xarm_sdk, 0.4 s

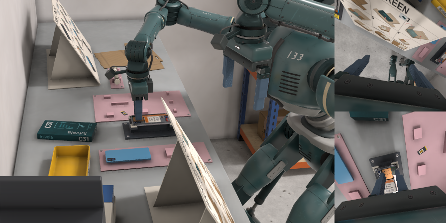R 489 -200 838, 0 -1 -100, -27 -96 1, 27. L 442 273 1113, 0 0 -100, 0 -100 0, 110. Base. Camera 1015 1062 1570, -39 -79 -47, -90 43 2
right.set_servo_cartesian([489.1, -199.7, 838.0, 179.5, 0.1, -15.6])
right.set_gripper_position(210)
left.set_servo_cartesian([442.0, 273.3, 1112.6, 180.0, 0.0, 0.0])
left.set_gripper_position(850)
base.move(0.0, 0.0, 0.0)

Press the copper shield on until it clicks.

right.set_servo_cartesian([486.4, -211.5, 833.6, 179.5, 0.1, -15.6])
left.set_servo_cartesian([441.9, 273.2, 1112.5, 180.0, 0.0, 0.0])
base.move(-0.1, -0.1, 0.0)
